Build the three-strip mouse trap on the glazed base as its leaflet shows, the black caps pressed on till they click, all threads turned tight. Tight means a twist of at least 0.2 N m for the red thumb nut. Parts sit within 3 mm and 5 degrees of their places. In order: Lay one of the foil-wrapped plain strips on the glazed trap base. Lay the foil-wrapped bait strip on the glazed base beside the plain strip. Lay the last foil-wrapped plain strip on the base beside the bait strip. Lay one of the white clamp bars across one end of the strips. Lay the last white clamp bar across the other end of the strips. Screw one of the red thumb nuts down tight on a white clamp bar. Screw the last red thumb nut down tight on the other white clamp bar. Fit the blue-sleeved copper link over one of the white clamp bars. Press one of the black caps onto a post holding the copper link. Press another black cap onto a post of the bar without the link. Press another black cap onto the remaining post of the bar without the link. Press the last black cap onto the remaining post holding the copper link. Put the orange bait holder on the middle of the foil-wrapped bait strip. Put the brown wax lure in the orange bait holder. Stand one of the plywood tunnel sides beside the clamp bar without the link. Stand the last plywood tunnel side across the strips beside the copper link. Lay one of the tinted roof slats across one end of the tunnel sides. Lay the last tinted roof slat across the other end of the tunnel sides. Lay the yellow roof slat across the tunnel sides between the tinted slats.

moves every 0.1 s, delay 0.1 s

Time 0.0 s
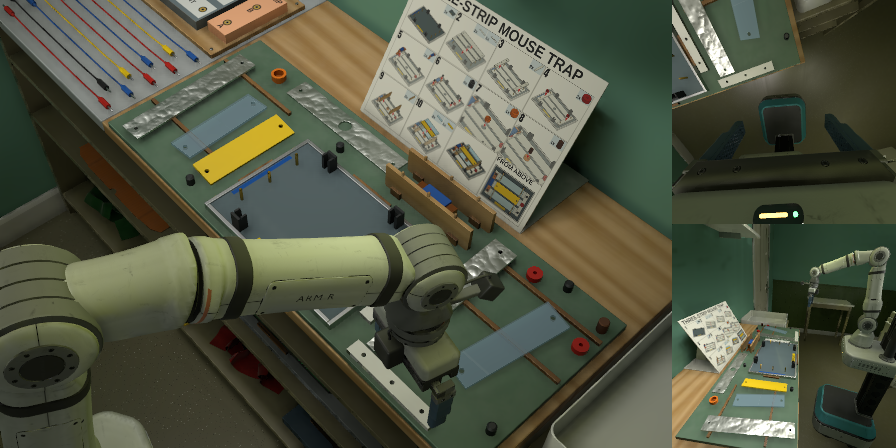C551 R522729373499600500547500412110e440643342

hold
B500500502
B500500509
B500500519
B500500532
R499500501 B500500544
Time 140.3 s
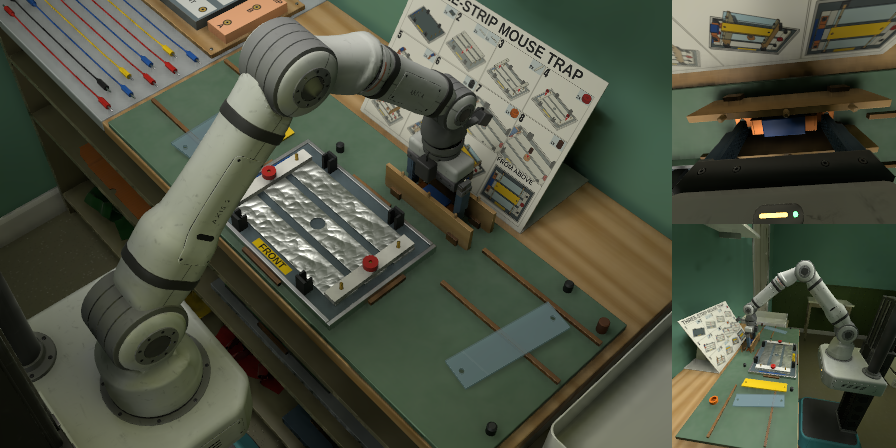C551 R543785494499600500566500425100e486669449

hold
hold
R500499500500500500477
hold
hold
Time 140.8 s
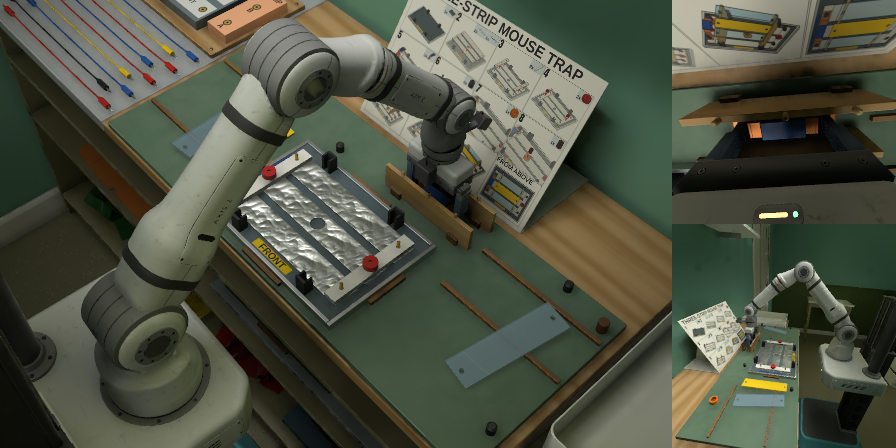C551 R543786493499600500566500425100e487670449

hold
hold
hold
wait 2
R500490500
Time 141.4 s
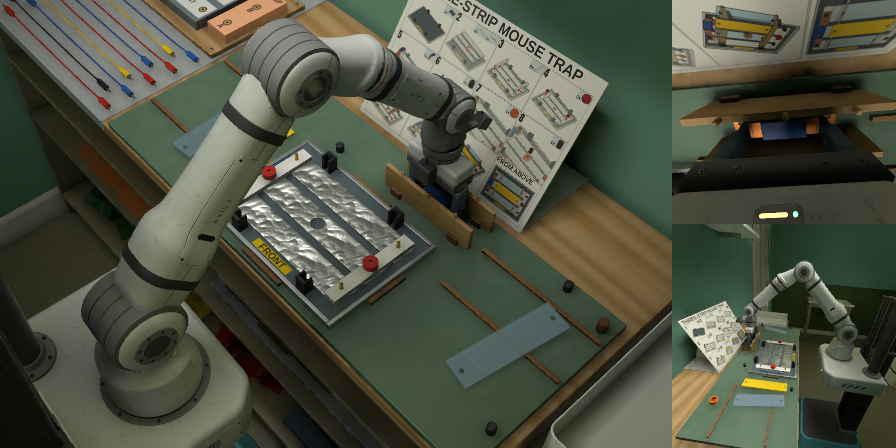C551 R543786493499600500566500425087e487670449

R500478500
R499464500500499500500
R496455500500497500500
R484458503500490500500
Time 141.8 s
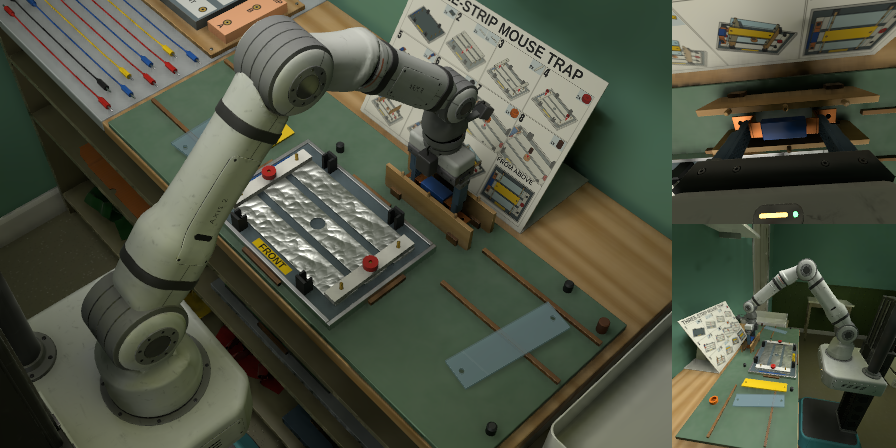C551 R543778493499600500566500425087e484667447

R471468505500482500500
R461481506500477500500
R457491507500474500500
R455498507500473500500
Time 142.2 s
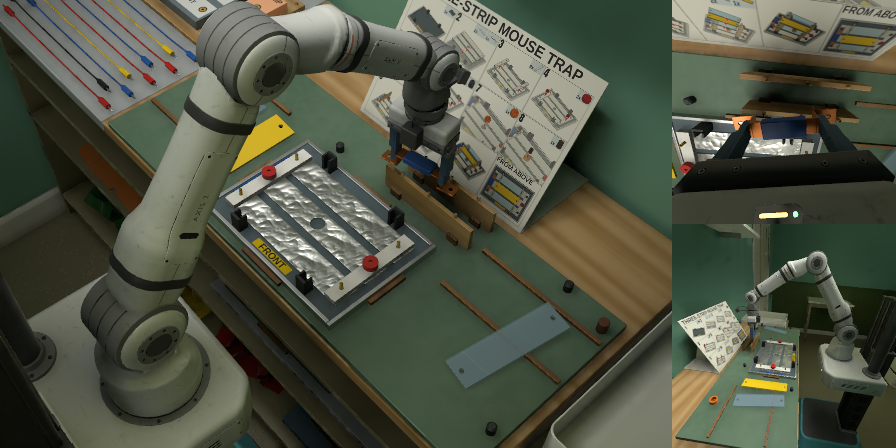C551 R533765495500600500581500442087e473659443

R454502507500473501500
R455504507500473501500
R455504507500473500500
R455504507500473500500
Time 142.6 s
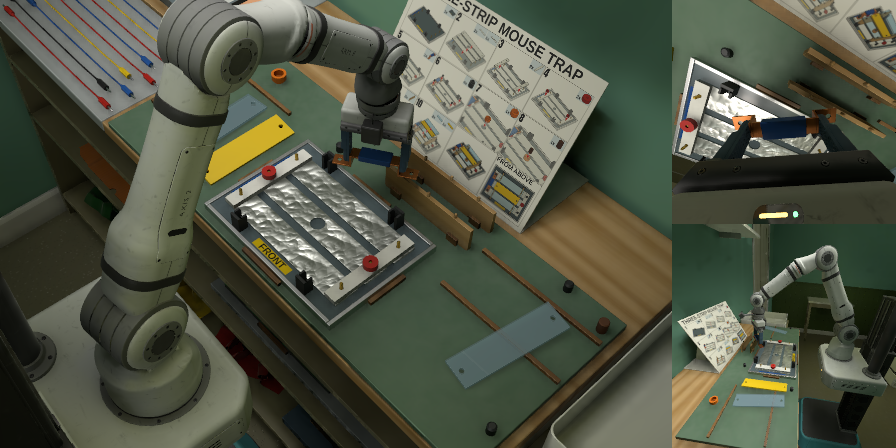C551 R514765499500600500597500477087e464654442

R455504507500473501500
R456504507500473501500
R455505507500473500500
R455505507500473500500
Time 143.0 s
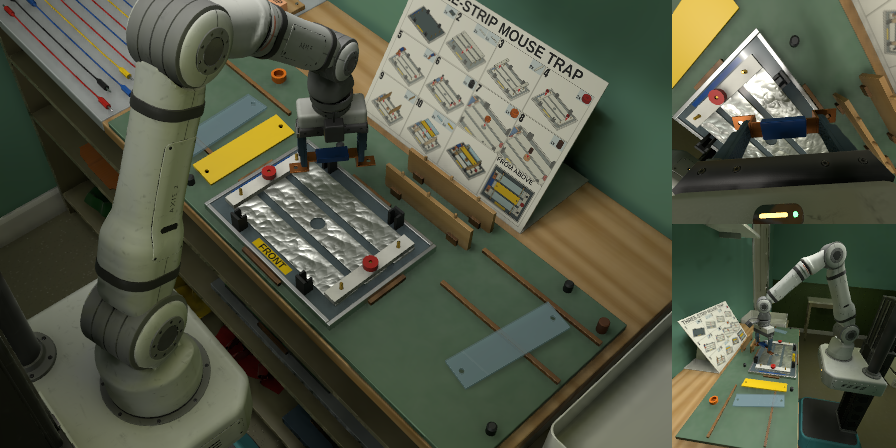C551 R496767502500600499599501517087e455651442

R455504507500473501500
R458506506500475501500
R462508505500477500500
R473511504500484500500
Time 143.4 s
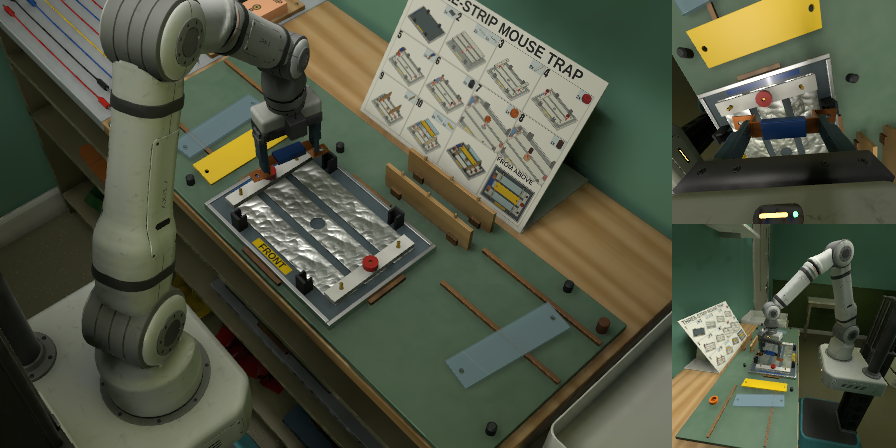C551 R477770505500600499585501553087e448650443

R486512502500491501500
R495509501
R499503500
hold
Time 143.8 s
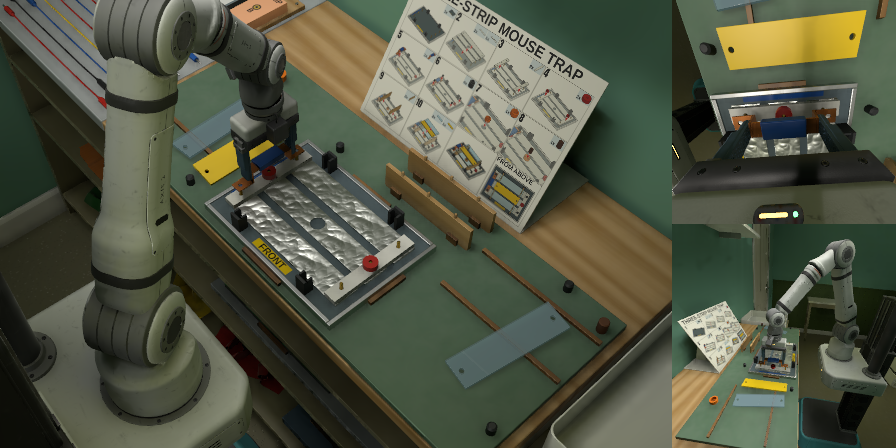C551 R470774506499600499575501566087e446651446

hold
hold
R500501500
R500503500
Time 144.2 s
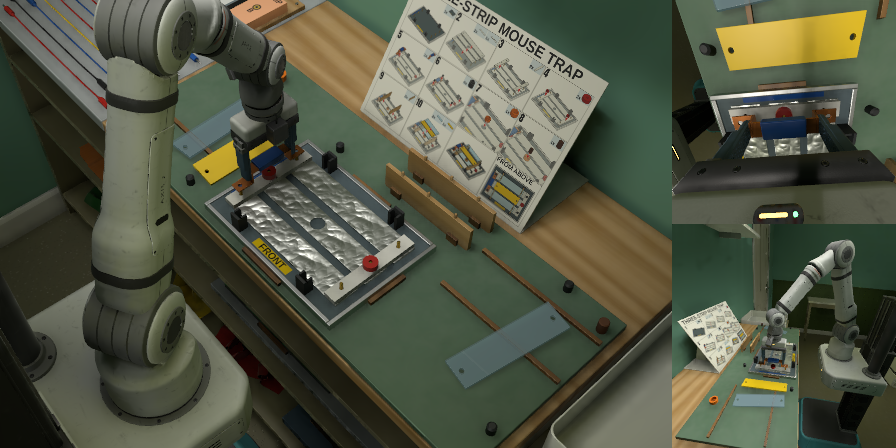C551 R470774506499600499575501566087e446651446

R500504500
R500504500500499500500
R500505500
R500505500500500500500
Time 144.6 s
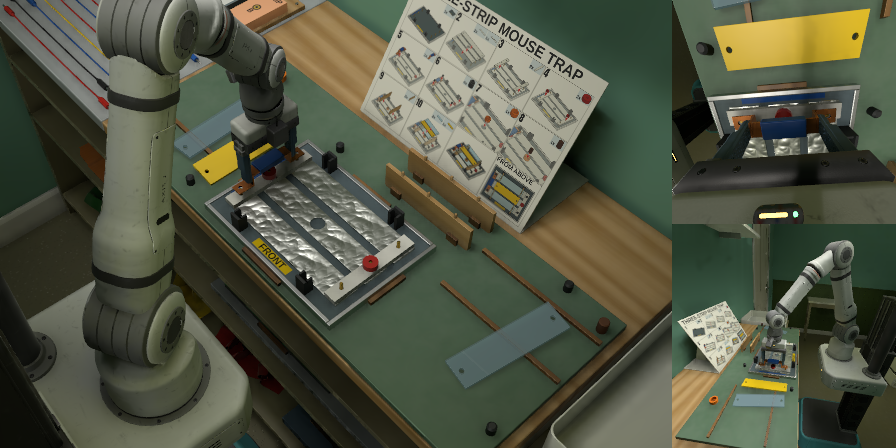C551 R470776507499600499575501566087e447651447

R500505500
R500504500
R500505500
R500504500
